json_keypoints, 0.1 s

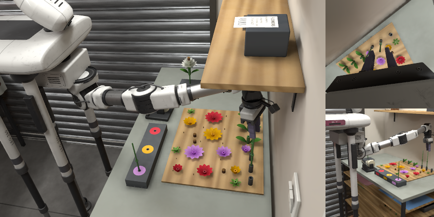R 946 -87 222, 13 -4 -99, -36 -93 -1, 30. Base. Camera 910 -976 997, -26 76 -60, 96 25 -10
{"arm": {"points": [929.9, -81.3, 341.2, 954.6, -63.1, 222.5, 936.7, -110.2, 222.3]}, "base": [0.0, 0.0, 0.000]}

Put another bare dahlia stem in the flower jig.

{"arm": {"points": [929.8, -81.5, 329.2, 954.4, -63.0, 210.5, 936.9, -110.3, 210.3]}, "base": [-0.2, -0.1, 0.000]}
